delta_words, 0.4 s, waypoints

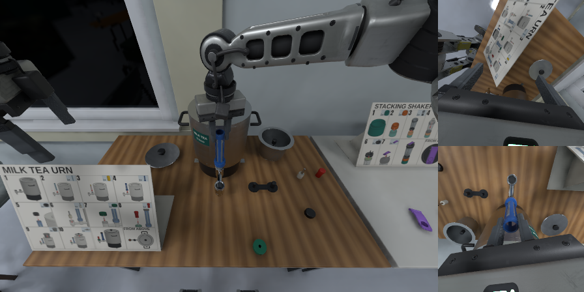R 2 276 315, 0 100 0, -96 0 -27, 27. L -329 193 225, 0 100 0, -34 0 94, 110. Base. Head 0 45. Camera 583, 0 71 71, 100 0 0

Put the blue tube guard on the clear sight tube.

R down 21 tipaway 0 close 13 L near 1 ccw 1 tipright 1 B499500500 E500499
